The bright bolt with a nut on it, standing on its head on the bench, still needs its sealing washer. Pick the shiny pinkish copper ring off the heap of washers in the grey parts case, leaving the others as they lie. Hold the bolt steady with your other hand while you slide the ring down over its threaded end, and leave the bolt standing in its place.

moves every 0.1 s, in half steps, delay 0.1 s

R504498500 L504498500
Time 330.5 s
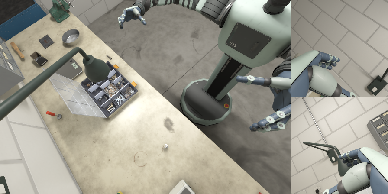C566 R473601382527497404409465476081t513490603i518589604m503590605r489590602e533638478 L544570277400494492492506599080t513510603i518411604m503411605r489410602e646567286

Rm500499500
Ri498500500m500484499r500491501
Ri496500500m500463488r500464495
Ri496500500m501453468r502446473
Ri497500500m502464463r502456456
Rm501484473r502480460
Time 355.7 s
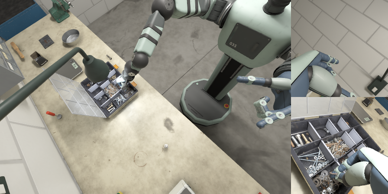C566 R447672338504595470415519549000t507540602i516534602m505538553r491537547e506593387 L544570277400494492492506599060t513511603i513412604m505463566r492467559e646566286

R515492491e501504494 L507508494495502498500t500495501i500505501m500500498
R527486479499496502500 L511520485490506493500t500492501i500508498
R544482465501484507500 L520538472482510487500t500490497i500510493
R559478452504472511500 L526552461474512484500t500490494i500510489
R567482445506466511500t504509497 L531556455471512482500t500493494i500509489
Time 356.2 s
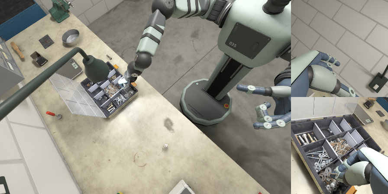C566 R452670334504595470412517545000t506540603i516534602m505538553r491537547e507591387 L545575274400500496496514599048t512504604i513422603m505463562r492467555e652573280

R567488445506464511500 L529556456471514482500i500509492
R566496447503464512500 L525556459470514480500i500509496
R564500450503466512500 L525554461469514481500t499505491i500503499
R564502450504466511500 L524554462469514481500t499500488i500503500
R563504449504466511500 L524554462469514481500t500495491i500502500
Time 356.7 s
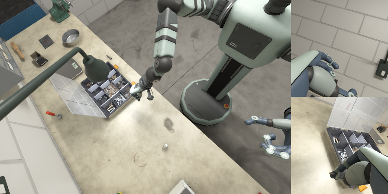C566 R471668318501597476401504512000t506540603i516534602m505538553r491537547e514585380 L553593260402519506514540591033t513495598i513436591m505463562r492467555e674605272

R563504449504466511500 L521556463469514481500t500491494
R565504448504466511500 L518560464470514480500t501492497i500501500
R564504450504466511500 L517564468470514480500t500497500i501506498m500500499
R564506450502464510500e522506471 L513566471470514480500t500500499i500501500m499500500
R564504450501464512500e522508471 L509568476469512481500t500497499m499500500
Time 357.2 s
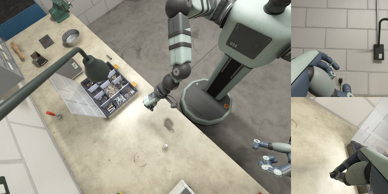C566 R487669305499598480401495484000t506540603i516534602m505538553r491537547e519584374 L558608251408537511531557576022t513486591i514439591m505463562r492467555e680614274

R564504450503466512500e527508466 L505568478470512480500t500495498i500503499m500500499
R564504450504466511500 L504568482472514480500t500501500i500499501m501500500
R565504448504466511500 L502570486472514480500t501499500
R565504448504466511500 L499574488472512480500m500500501
R564506450503466512500 L497574492472512480500i500498500
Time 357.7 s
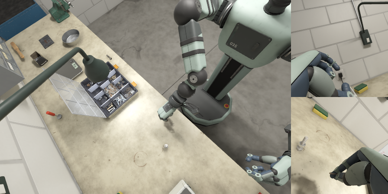C566 R504671290495598482413487453000t506540603i516534602m505538553r491537547e527586366 L560628245417555509551567554020t513484590i514440592m505463562r492467555e680616274

R563510449503466512500 L494574495472514480500
R562514451504466511500 L493572497472514480500
R561524453504466511500 L493574497472512480500
R557536456504468511500e519542469 L493572497471512482500
R553548460501478507500e508562468 L492568499473512483500
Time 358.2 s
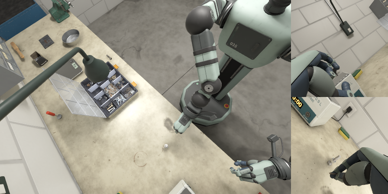C566 R521674276490598483434481428000t506540603i516534602m505538553r491537547e536589357 L559649242429571502568567529019t514483590i514438592m505463562r492467555e674615271

R544554465499490502500e503574470 L494562499475510482500
R532544477500496500500e503566475 L496544500482508487500
R518528489e500548485 L497526501490506493500
R511512496e499528493 L500510504495502498500
hold
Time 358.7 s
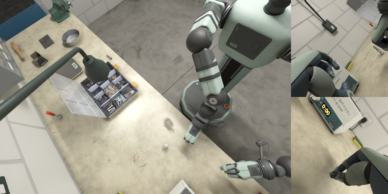C566 R531686268488598483443480421000t506540603i516534602m505538553r491537547e537604351 L557663240439579493578562510019t514483590i514438592m505463562r492467555e667614268

L501496503
hold
L499498502
hold
R498498505 L500496504
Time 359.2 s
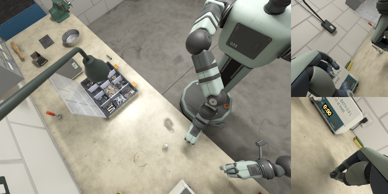C566 R531687267488598483443479421000t506540603i516534602m505538553r491537547e537605351 L558664240439579492578562510019t514483590i514438592m505463562r492467555e667614268

R498496505
L499496506
L500498504
hold
hold
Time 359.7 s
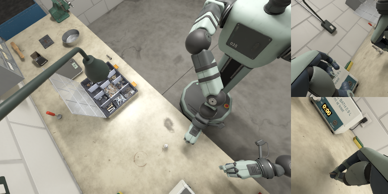C566 R531686267488598483443479421000t506540603i516534602m505538553r491537547e536605351 L557663241439579492578562510019t514483590i514438592m505463562r492467555e667614268

R501506503i501495498
R500512504501500503500e499520497
R500512504e496522498
R501508503t503507498i501495498e494522499
Rt501502499i500499499e498512499
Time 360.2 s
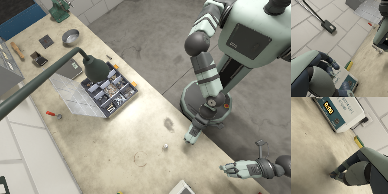C566 R531689268487598484443479421000t506540603i515534602m505538553r491537547e536607351 L557663241439579492578562510019t514483590i514438592m505463562r492467555e667614268

Rt501500500i500501500
Rt501500500
R500498504t501500500i500502501
Rt501500500i499503501
Rt501498500i499505502
